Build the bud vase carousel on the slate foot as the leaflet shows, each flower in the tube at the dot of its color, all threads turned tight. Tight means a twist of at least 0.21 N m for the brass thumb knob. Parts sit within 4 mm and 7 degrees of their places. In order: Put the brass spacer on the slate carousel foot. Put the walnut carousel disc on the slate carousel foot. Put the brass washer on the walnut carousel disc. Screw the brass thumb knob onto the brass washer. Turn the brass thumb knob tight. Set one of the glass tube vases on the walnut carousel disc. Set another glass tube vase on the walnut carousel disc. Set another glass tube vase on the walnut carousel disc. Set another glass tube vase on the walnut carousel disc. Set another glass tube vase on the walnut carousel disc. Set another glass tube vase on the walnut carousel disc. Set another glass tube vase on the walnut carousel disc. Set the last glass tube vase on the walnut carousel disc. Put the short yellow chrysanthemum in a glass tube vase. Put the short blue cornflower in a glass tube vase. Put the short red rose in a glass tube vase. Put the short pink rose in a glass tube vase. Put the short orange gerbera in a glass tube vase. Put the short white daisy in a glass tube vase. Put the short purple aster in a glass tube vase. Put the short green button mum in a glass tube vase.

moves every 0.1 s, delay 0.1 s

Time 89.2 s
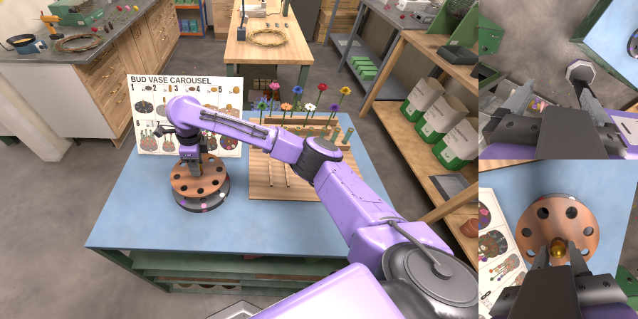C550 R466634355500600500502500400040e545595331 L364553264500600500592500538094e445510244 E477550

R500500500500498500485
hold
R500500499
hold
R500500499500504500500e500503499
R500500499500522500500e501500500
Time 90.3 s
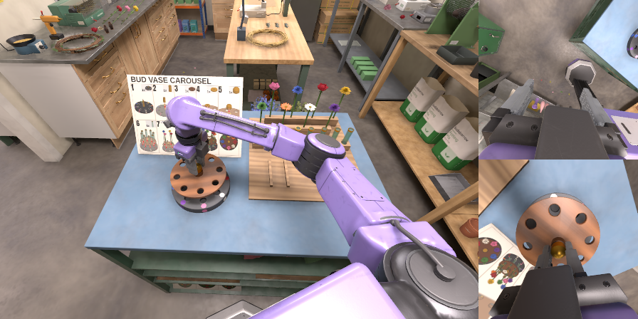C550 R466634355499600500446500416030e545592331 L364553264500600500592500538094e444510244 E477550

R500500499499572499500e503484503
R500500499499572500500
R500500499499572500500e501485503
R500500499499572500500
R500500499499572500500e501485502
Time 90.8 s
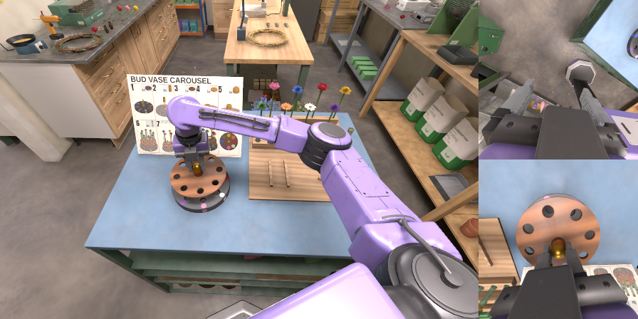C550 R466634355500600500400500497030e547585333 L364553264500600500592500538094e444510244 E477550

R500500499499572499500
R500500499499572499500e500484501
R500500499499572499500
R500500499499571499500e499484501
R500499499499571499500e499485500
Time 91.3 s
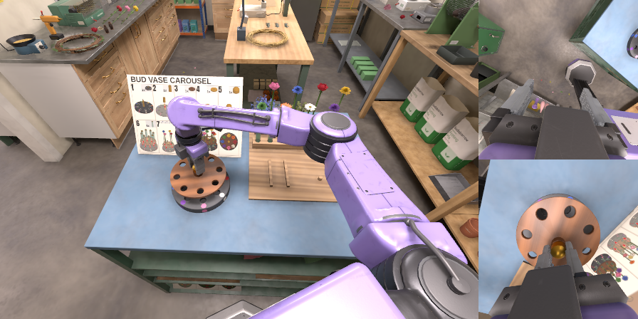C550 R466634355499600500442500581030e547579333 L364553264500600500592500538094e444510244 E477550

R500499499499571499500
R500499500499572499500e500484499
R500499500499572500500
R500499500499572500500e498483499
R500499500499572500500
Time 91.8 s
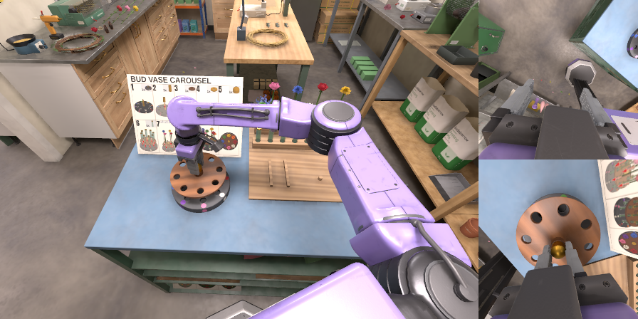C550 R466634355500600500533500594030e547572333 L364553264500600500592500538094e444510244 E477550

R500499500499572500500e498482498
R500499500499572500500
R500499500499571500500e497482497
R500499500499571500500e496483497
R500499500499571500500
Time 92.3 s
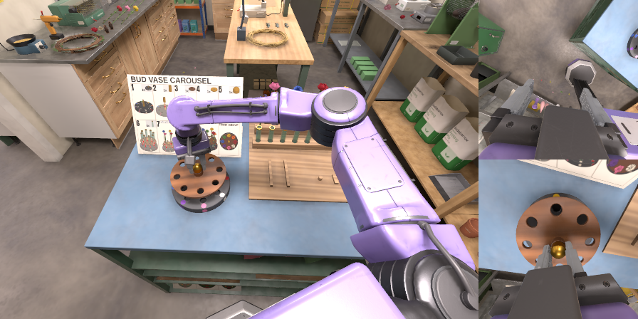C550 R466634355500600500597501526030e546565332 L364553264500600500592500538094e444510244 E477550

R500499500499572500500e495482496
R500499500500570499500
R500499500500559499500e494484495
R500499500500545499500
R500499500500528500500
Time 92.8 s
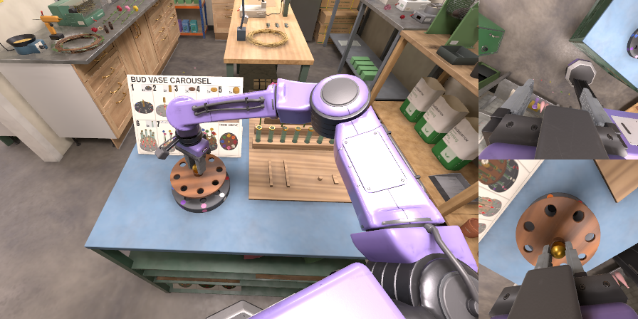C550 R466634355500600500580500440030e544558331 L364553264500600500592500538094e444510244 E477550

hold
hold
hold
hold
hold
R500499500500500500511
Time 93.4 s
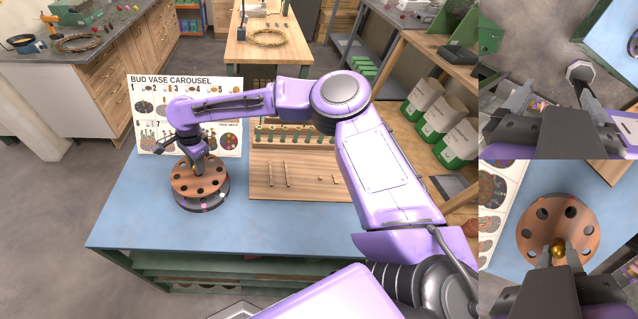C550 R466634355499600500568500427030e543556330 L364553264500600500592500538094e444510244 E477550

hold
hold
hold
R500500500500491500500
R500500500500475500500e503509503
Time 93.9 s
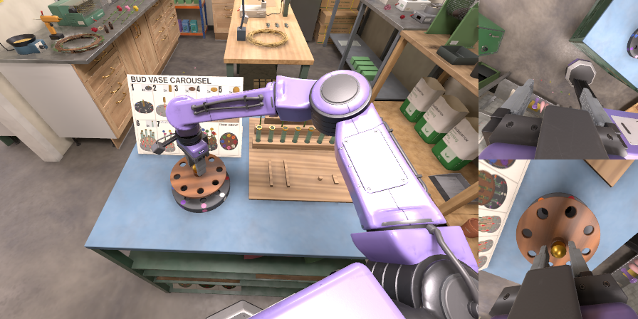C550 R466634355499600500568500427041e543556330 L364553264500600500592500538094e444510244 E477550

R500500500500459500500
R501500500500449500500e506516505
R501500500500445500500
R501500500500444500500e505516504
R500500500501449500500
